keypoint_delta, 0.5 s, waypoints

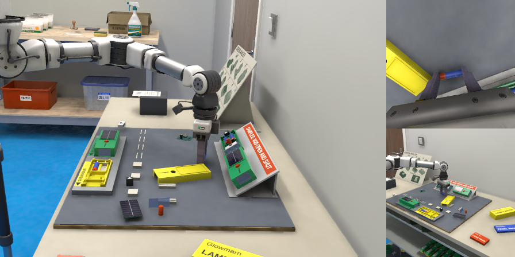R 51 490 1142, 0 100 0, 16 0 99, 49. Base. Camera 1346, 2 33 94, 100 -5 0

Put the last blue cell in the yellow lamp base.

R401450464507500503495501495
